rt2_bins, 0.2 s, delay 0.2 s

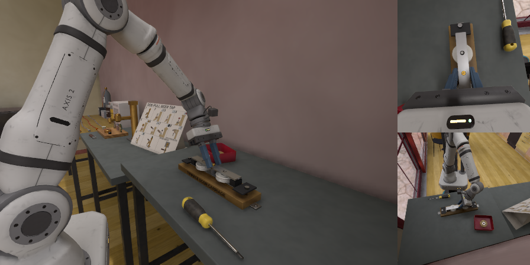R 502 129 920, 12 -49 -86, -97 -23 0, 28. Camera 220 -402 1170, 39 89 -24, 92 -40 0

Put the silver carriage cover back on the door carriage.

0 128 127 127 128 128 128 153
